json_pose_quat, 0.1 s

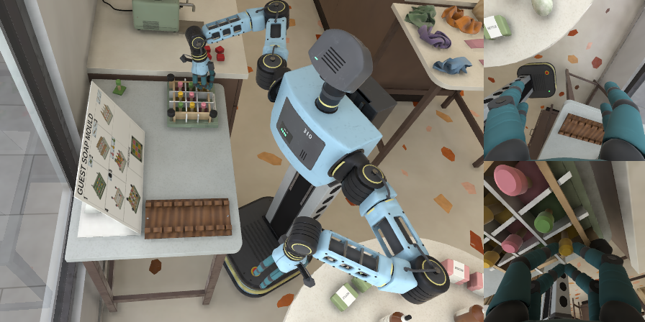R 151 -496 937, -17 19 -97, -82 -57 4, 15, tips 18 -13 130, 19 18 131, -19 6 130, -19 -5 130. L 345 296 1050, 0 0 -100, 100 -5 0, 112, tips 19 66 131, 19 -66 131, -19 -66 131, -19 66 131. Base. Camera 746 455 2031, -40 -42 -81, -85 51 16
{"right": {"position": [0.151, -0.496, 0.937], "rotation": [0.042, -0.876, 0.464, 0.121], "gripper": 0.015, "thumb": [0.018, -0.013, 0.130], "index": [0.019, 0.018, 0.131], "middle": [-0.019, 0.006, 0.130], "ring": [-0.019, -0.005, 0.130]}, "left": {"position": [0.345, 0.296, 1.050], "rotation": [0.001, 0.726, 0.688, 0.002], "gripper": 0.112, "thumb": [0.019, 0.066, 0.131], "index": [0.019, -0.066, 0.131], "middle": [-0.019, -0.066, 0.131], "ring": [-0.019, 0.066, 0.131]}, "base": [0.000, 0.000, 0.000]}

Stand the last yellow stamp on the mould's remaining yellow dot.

{"right": {"rotation": [0.042, -0.876, 0.464, 0.122], "gripper": 0.018, "thumb": [0.018, -0.016, 0.130], "index": [0.019, 0.021, 0.131], "middle": [-0.019, 0.009, 0.130], "ring": [-0.019, -0.008, 0.130]}, "left": {"position": [0.344, 0.296, 1.050], "rotation": [0.001, 0.726, 0.688, 0.001]}, "base": [0.000, 0.000, 0.001]}
